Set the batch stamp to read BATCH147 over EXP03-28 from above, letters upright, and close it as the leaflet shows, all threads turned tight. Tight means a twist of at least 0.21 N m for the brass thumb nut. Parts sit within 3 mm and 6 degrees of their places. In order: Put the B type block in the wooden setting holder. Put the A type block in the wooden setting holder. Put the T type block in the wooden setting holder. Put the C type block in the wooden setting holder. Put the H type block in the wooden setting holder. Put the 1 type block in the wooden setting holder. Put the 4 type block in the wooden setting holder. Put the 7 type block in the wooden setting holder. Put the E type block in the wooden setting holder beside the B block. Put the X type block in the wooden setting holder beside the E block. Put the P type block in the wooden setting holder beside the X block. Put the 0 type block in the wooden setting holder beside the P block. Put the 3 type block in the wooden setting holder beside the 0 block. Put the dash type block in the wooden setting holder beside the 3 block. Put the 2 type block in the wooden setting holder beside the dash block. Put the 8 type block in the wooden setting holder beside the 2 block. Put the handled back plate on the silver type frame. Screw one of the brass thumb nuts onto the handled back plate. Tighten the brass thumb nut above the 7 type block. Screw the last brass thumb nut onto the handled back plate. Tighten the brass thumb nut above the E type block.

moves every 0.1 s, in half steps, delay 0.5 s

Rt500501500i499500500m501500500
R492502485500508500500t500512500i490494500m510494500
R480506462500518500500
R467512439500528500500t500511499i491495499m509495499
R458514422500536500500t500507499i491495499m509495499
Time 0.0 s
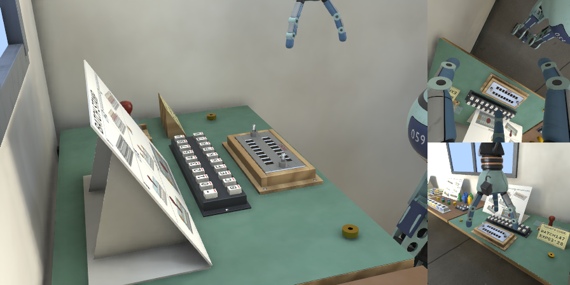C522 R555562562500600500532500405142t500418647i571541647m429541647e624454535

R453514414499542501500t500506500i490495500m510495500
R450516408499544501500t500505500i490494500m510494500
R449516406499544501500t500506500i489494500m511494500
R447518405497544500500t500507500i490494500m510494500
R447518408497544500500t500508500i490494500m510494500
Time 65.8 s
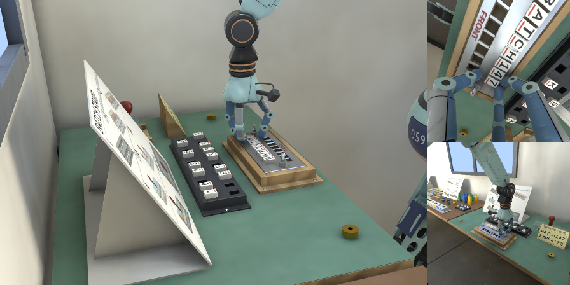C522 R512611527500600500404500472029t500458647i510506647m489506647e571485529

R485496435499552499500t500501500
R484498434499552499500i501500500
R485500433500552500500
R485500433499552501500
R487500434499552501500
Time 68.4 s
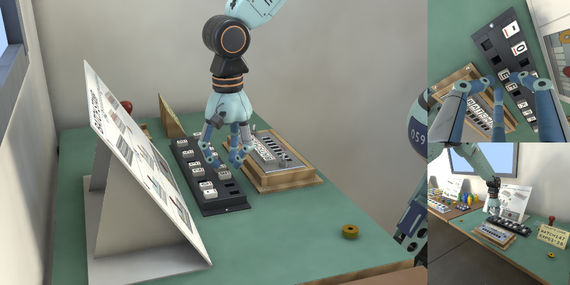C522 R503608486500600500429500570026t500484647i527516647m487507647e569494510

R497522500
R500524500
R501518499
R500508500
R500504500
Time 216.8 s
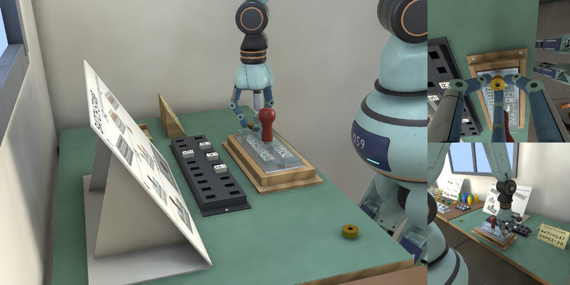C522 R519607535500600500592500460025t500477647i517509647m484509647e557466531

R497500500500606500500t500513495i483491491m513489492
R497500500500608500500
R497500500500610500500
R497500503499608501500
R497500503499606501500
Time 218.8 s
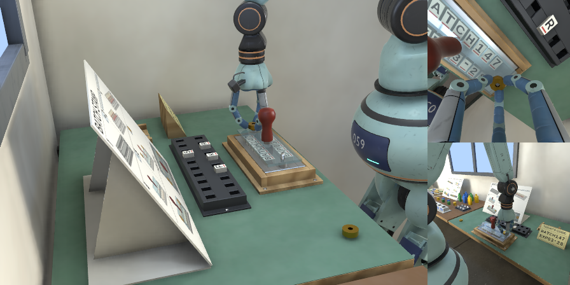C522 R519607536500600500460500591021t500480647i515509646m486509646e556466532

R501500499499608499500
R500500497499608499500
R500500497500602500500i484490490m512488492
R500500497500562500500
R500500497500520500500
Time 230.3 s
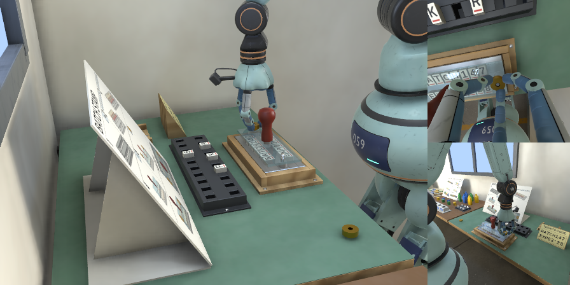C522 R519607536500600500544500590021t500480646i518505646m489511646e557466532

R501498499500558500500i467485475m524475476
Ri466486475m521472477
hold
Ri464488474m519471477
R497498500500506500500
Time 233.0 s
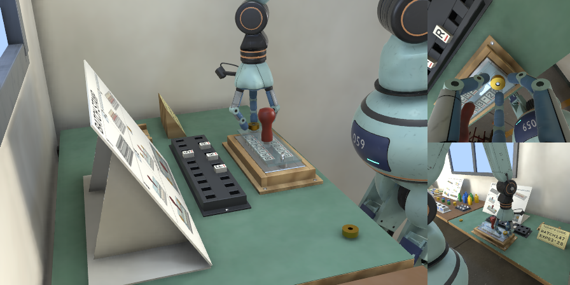C522 R519607535500600500587500549037t500473646i523513646m478514646e557466532

R467472484501468501500
R455488476500438500500
R449500476500420500500
R452508476500412500500
R453512472500410500500
R456512469500408500500
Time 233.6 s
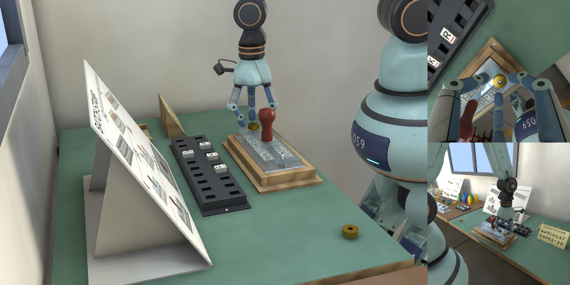C522 R517602534500600500585500553042t500471646i525514646m475514646e560464531

R465510461500408500500
R474508453499408501500
R486506448500410503500
R499504448499408501500
R507502445500408500500
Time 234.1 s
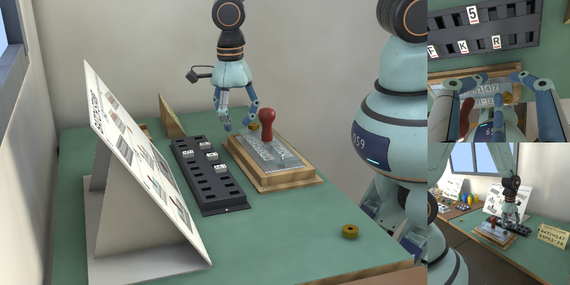C522 R505603528500600500530500595044t500470646i526515646m474515646e553468528

R512500447500410500500
R514500447500410500500
R517500447499408501500
R519500449499410501500
R520498447500410500500
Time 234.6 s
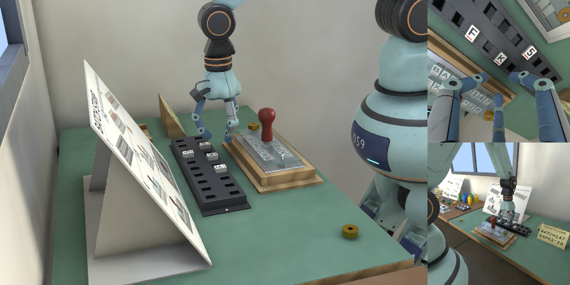C522 R499605514500600500438500579044t500470646i526515646m474515646e550472521

R523500450500410497500
R525500453499410499500
R530500452500408500500
R531500454500408500500
R532500455500408500500
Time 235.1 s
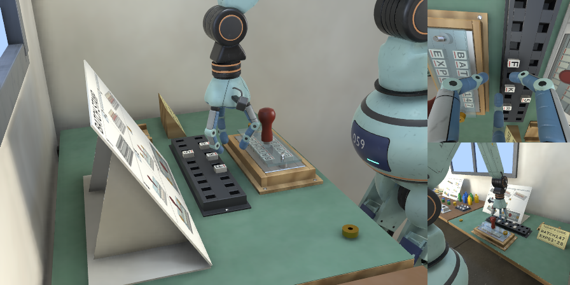C522 R504605499499600500400499503044t500470646i526515646m474515646e552471515

R534500457500410500500
R535500455500408500500
R534500457500410500500
R535500458500410500500
R535500458499410499500
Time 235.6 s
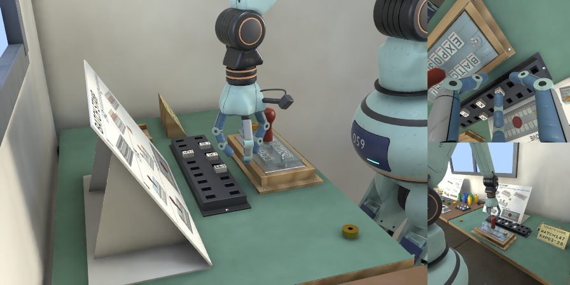C522 R511605487500600500427500431044t500470646i526515646m474515646e555471510

R534500457499410499500
R534500454500408500500
R534500457500410500500
R535500455500408500500
R534500457500408500500
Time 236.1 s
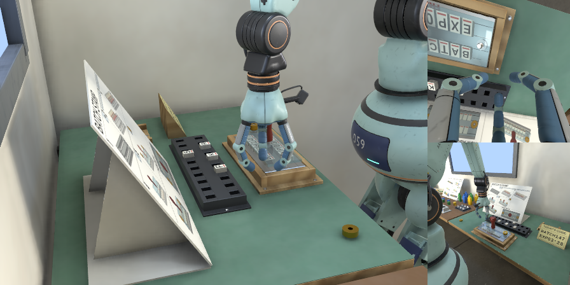C522 R520605475499600500506500400044t500470646i526515646m474515646e559470505

R534500457500408500500
R535500458500410500500
R536500457500410500500
R535500455500408500500
R534500457500408500500
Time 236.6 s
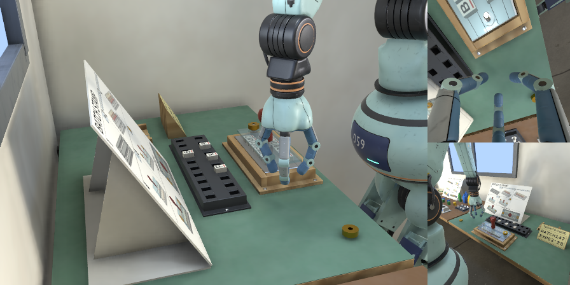C522 R530605463500600500580500440044t500470646i526515646m474514646e563470499

R534500457499410499500
R537502454499416499500
R543510449500448500500
R544520444
R531528459
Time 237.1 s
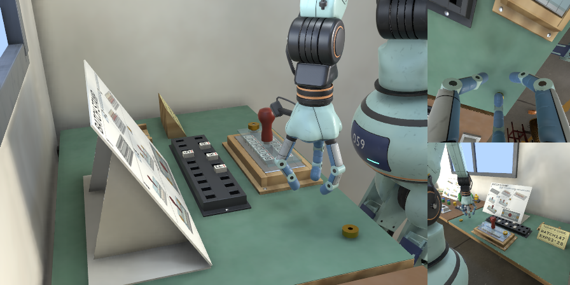C522 R540605450499600500595501532044t500470646i526515646m474514646e567472492

R515530481
R506518495
R501506499
hold
hold
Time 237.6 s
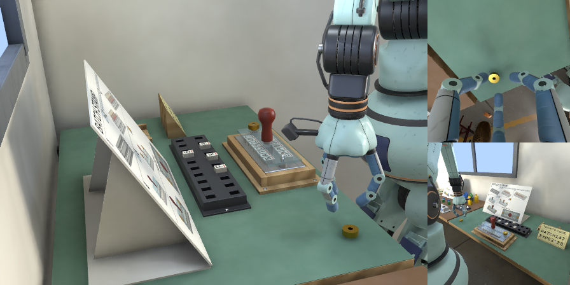C522 R551608436500600501568500573044t500470646i526515646m474514646e571476483

R500518503t500502500i497499500m502499500
R500538503t500506498i491495497m508495497
R500538500t500502499i496498499m504498499
R500528500t500499501i502501501m499501501
R500514500
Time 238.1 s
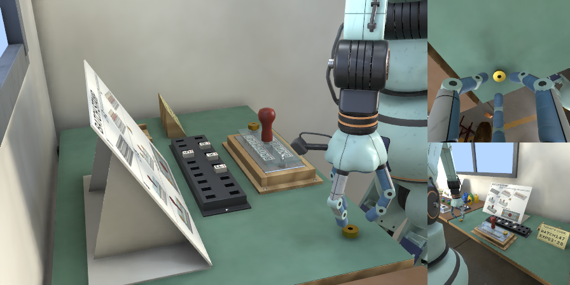C522 R552612435500600500569500573044t500470646i526515646m474514646e570477481

hold
R500500500
hold
Rt500506500i495497500m504498500
hold
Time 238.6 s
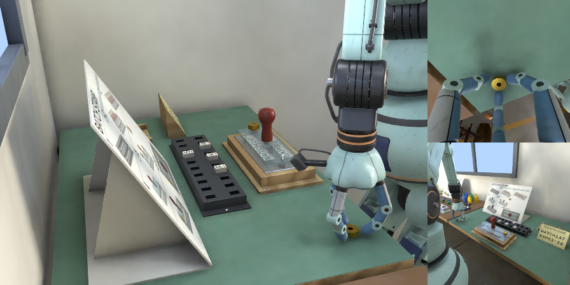C522 R552620435500600500569500573039t500472646i524514646m477513646e568482477

Rt500506500m504497500
Rt500506500i495497500m504497500
Rt500505500i495497500m504497500
Rt500506500i495497500m505498500
Rt500501500i498499500m505498500
Rt500502499i497498499m502499499
Rt500506497i492495496m507496496
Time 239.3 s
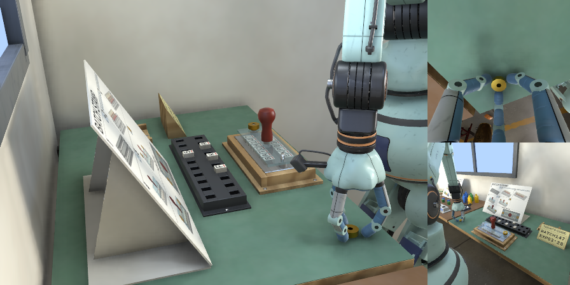C522 R552620435500600500569500573031t500477647i520512647m479512647e568482477

Rt500510496i488493494m510494495
Rt500509496
Ri489494495
hold
Rm510495495
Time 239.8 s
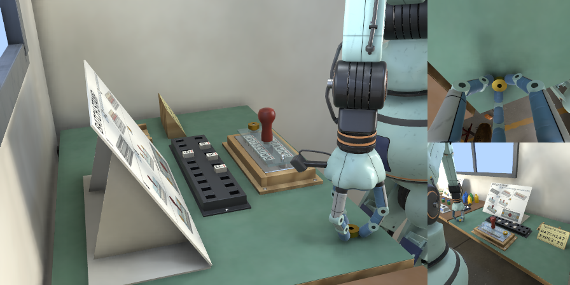C522 R552620435500600500569500573023t500481647i518510647m483510647e568482477

Ri490493495
R500496500
R500478500
R500454500500504500500
R500430503500510500500
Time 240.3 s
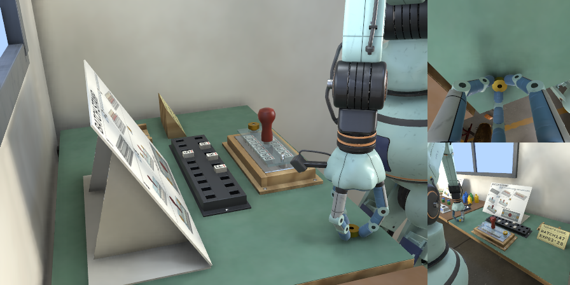C522 R552620435500600500569500573022t500482646i517510647m483509647e568482477

R498414510500516500500
R485428540500520500500i488494494m510494495
R470454572501522499500t500509496i487493493m511493494
R462476593501524499500i486492493m512493494
R460494600500522500500t500511495i486491492m514492493
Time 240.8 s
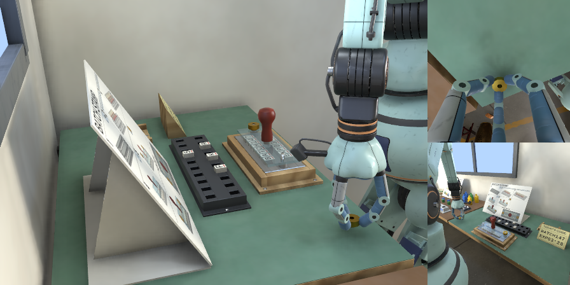C522 R552613435500600500570500571022t500482646i517510647m483510646e569479480

R459500604500522500500m514493493
R457500602503522500500
R457500605503522500500i486492493
R460502603501520501500
R464504591501514501500
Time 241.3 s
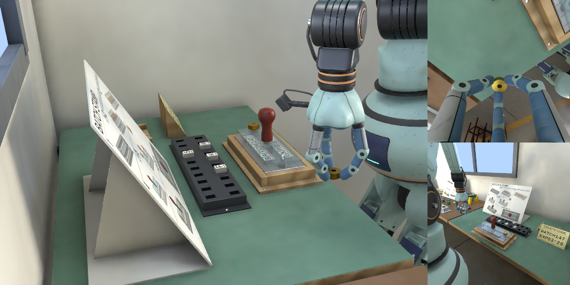C522 R544599455500600499584501554021t500482646i516510647m483509646e572466499

R467508577
R477518550
R489524526
R495516510
hold
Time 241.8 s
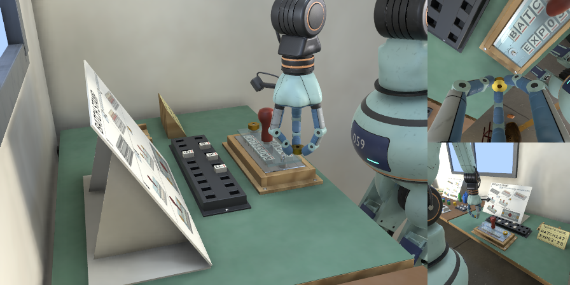C522 R534599482500600499593500537021t500482646i516510646m483509646e569462512

R500500500
hold
hold
hold
hold
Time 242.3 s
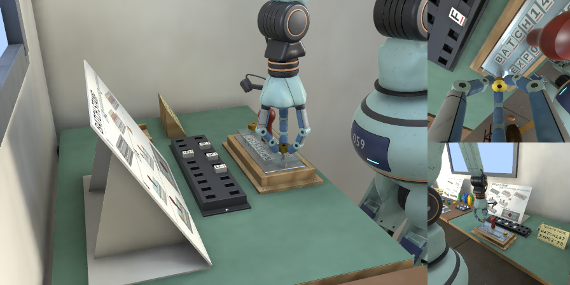C522 R530603490500600500593500537021t500482646i516510646m483509646e566464513

R500502503
R498502504
R498504504
hold
R500504500
R500506500
R500506500
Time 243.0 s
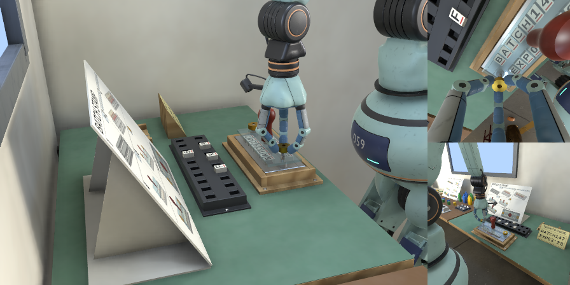C522 R530603490500600500593500537021t500482646i516510646m483509646e565464513

R500504500
R500504500
hold
hold
hold
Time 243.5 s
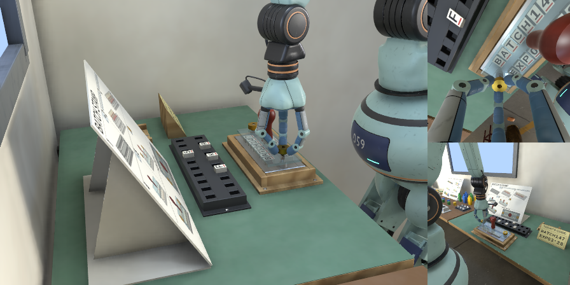C522 R530604490500600500593500537021t500482646i516510646m483509646e564465512

R500502500500502500500
R500506500500504500500
R500506500500504500500
R500504500500506500500
R500504500500514500500
R500502500500526500500
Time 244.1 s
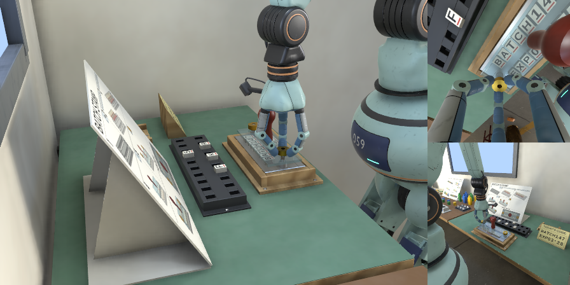C522 R530605490500600500593500537021t500483646i517510646m483509646e564465512

R500500500500558500500
R500500500499590499500
R500500500499604499500
R501500501500608500500i484494493m512491493
R501500501500606500500
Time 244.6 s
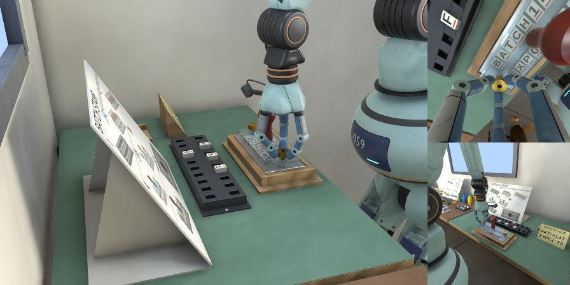C522 R530606491500600500595500531021t500482646i517510647m483509646e563466511

R501500501500608500500
R501500501500608500500
R500500500500608500500
R500500500500606500500
R500500500499608499500
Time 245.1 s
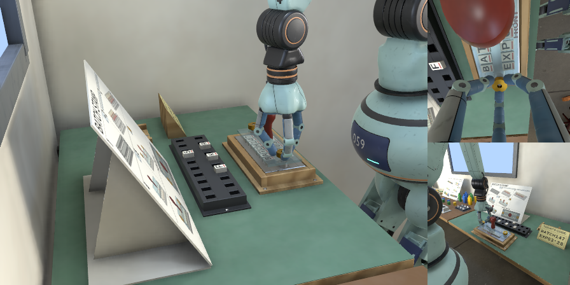C522 R530607491500600500583500444021t500482646i517508647m484510646e563466512

R500500500499610499500
R500500500500608500500i484495493m513490493
R501500499500608500500
R501500499500606500500
R501500499500608500500
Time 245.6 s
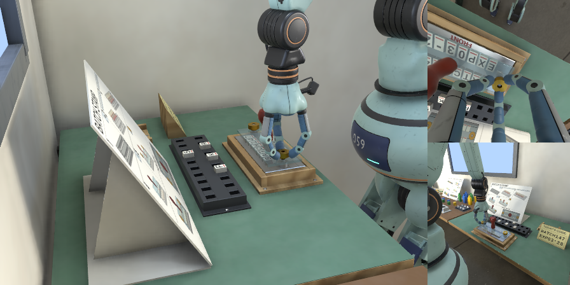C522 R530607491500600500507500400021t500483646i517509647m484510646e563466512

R501500499500606500500
R500500500500608500500
R500500500500606500500i486492492m514492492
R500500500500608500500
R500500500499608501500
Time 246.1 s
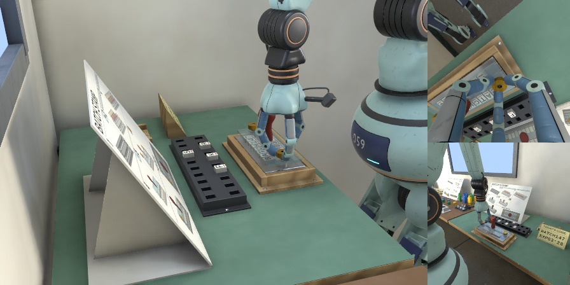C522 R531607491500600500418500443021t500483646i516510647m483509646e563466512

R500500500499608501500
R500500500500608500500
R500500500499606499500
R500500500499608499500
R500498500500608500500
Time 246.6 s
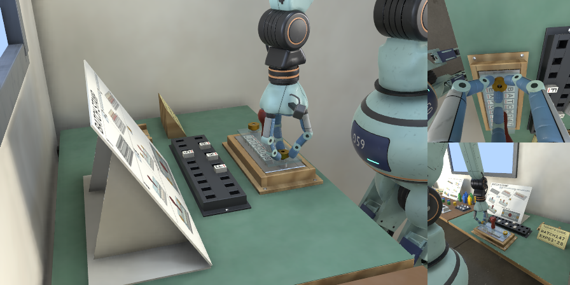C522 R531607491500600500409500541021t500483646i516510647m483509646e563466511

R500498500500606500500
R499500499500606500500
R499500499500598500500i484494493m513491493
R500498500500564500500
R500498500500522500500
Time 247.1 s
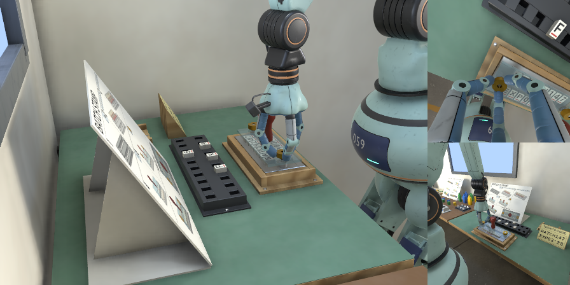C522 R531607490500600499487501599021t500482646i517509646m484509646e563466511

hold
hold
R500500500500494500500t500509496i486494493m512492494
R500500500500482500500t500504498i494497497m506496497
R501498499500446500500t500499500i501500500m500501500
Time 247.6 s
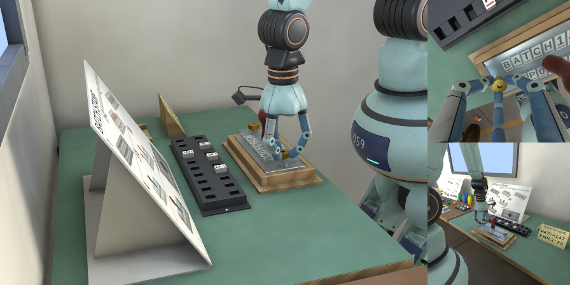C522 R530607490500600500568500574021t500483646i517510647m483509646e563466511

R501500499500410500500t500497500i503501500m498502500
R501500499500394500500t500496500i504501500m497503500
R501500499500392500500t500494500i505501500m496504500
R501500501500390500500i504501500m496504500
R501500501500392500500m499502500
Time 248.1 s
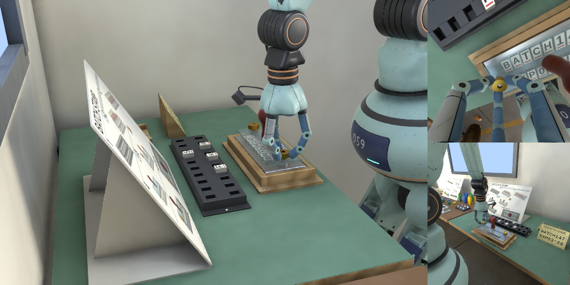C522 R530607490500600500560500580022t500482646i516511647m482509646e563466511

R501498501500392500500i501500500
R501500501501390501500m501499500
R501500501501390501500i499500500
R501500501500392500500
R499500501500392500500i499500500
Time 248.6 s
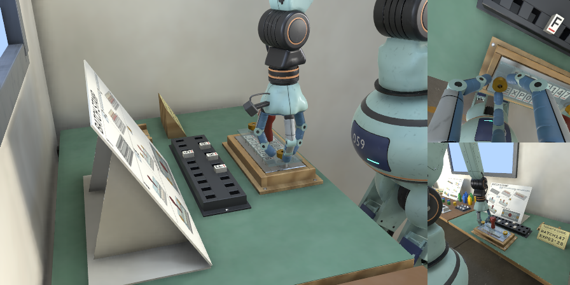C522 R531607490500600500475500597033t500476647i522513647m478512646e563466511

R499500501500390500500
R499500501500392500500
R499500501500392500500
R499498501501390501500
R499498501501392501500
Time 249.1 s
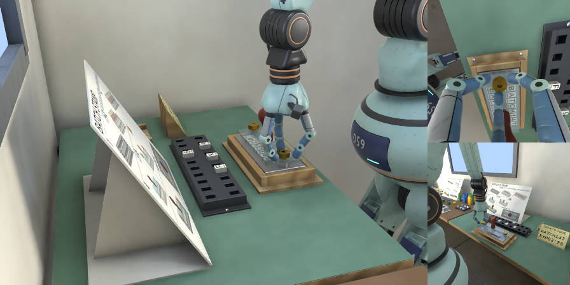C522 R531607491500600500401500517034t500475646i522513647m478512646e563466512

R499500501501390499500
R499500501501390499500
R497500500500392500500
R499500499501392501500
R499500499501392501500
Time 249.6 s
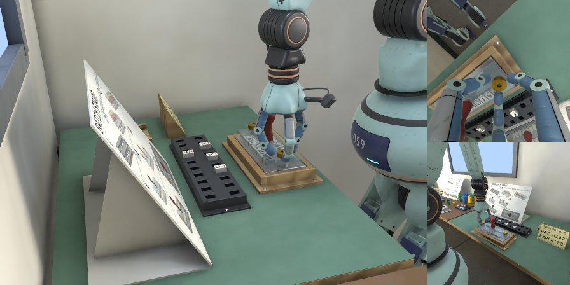C522 R531606491500600500427499431034t500475646i522513647m478512646e563465512

R499500499500392500500
R499500499500392500500
R500500500500392500500
R501500499500392500500
R500500497500390500500
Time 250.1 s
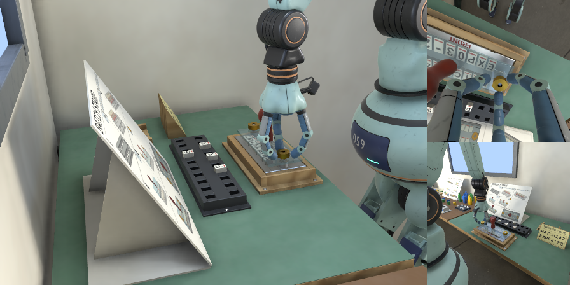C522 R530606491500600500523500403034t500475646i522513647m478512646e563466512

R499500499501392501500
R500500500501398501500
R501500499500438500500
R501500499500480500500
R500500500500496500500
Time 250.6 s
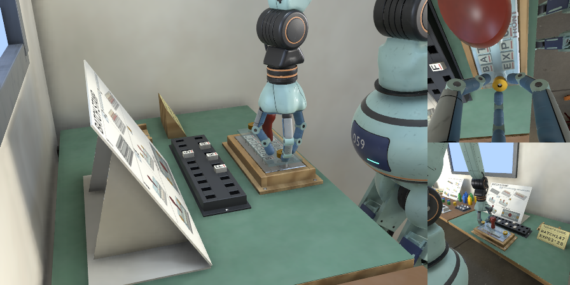C522 R530606491500600500596500471034t500475646i522513647m478512646e563466512

hold
hold
Rt500505500i495497500m504498500
R500500500500502500500
R500500500500504500500t500505500i495497500m504498500
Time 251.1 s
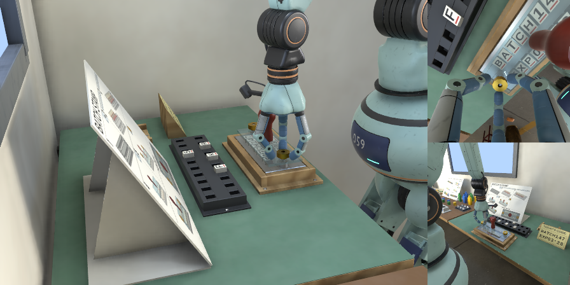C522 R530606490500600500592500538034t500475646i522513647m478512646e563466511

R500500500500506500500t500505500m504498500
R500500500500514500500t500505500i499499499m504498500
R500500500500528500500t500505500m500500499
R499500501500560500500t500503498i493496497m505497497
R500500503500592500500t500507496i486493494m510493494
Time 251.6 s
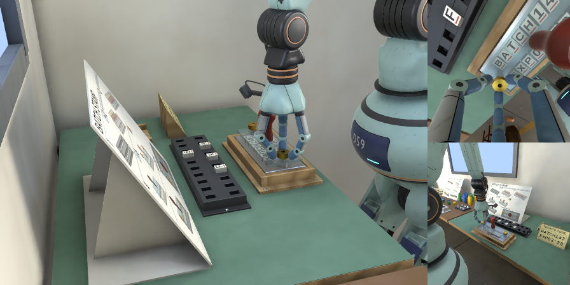C522 R530606490500600500593500538027t500479647i519511647m481511647e563466511

R501500501499606499500t500511494i480490490m516490492
R501500501500606500500t500512494m516491492
R500500503500610500500
R501500501500610500500m516493492
R501500501500606500500
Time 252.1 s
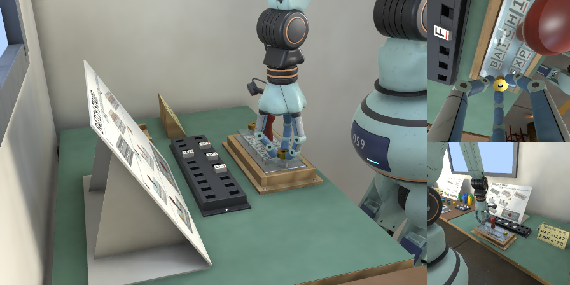C522 R530606491500600500600500493022t500483646i518510647m483510646e563466511

R501500501500608500500
R501500501500608500500
R501500499499608501500
R501500499499608501500
R501500499499608499500
